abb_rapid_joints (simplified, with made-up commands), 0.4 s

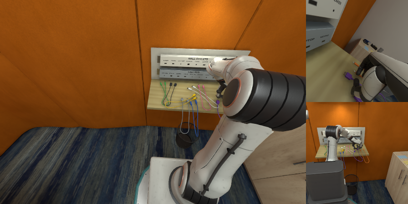R joints 17 12 103 -70 73 77, 555 -310 900, -1 -12 -99, -2 -99 12, 3, tips 24 49 155, 25 85 157, 9 62 105, -14 57 94, -30 55 85. Torso joints 353. Base. Camera 20 161 1418, 67 4 -74, 7 -100 0
MoveAbsJ [16.9,12.0,102.9,-69.6,73.1,77.0], v10, fine, tool0;
g_MoveTo 3.2;
Set_thumb [24.1,48.8,154.5];
Set_index [25.3,84.9,156.7];
Set_middle [9.1,61.9,105.0];
Set_ring [-13.8,57.2,94.0];
Set_little [-29.9,55.4,84.7];
Set_torso [353.4];
Set_base [0.0,0.0,0.0];

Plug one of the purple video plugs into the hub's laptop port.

MoveAbsJ [19.5,10.0,103.4,-62.4,68.7,73.7], v80, fine, tool0;
g_MoveTo 3.1;
Set_thumb [24.2,48.9,154.5];
Set_index [25.5,84.3,157.0];
Set_middle [9.0,62.3,105.0];
Set_ring [-13.9,57.2,94.1];
Set_little [-29.6,55.4,84.7];
Set_base [0.0,-0.1,0.0];
